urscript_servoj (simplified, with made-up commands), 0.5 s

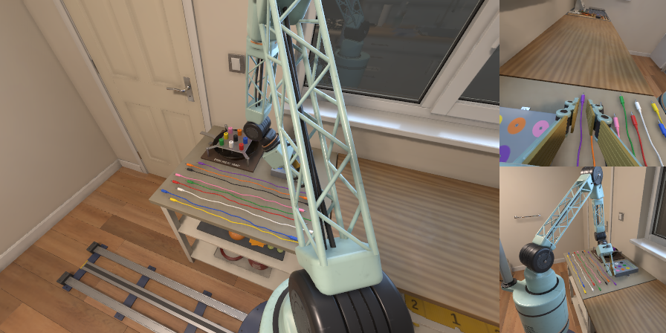R joints 21 47 125 -51 50 -9, 408 -367 866, -58 -42 -70, -59 81 1, 20. Torso joints 128. Base. Camera 49 165 1560, 60 -38 -71, -54 -84 0
servoj([0.3747, 0.8273, 2.1773, -0.8939, 0.8781, -0.1611])
rq_move(227)
set_torso([0.128])
set_base([0.000, 0.000, 0.0000])

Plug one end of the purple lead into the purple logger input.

servoj([0.3780, 0.9531, 2.1635, -0.9931, 0.9711, -0.0309])
set_base([0.000, 0.000, 0.0003])
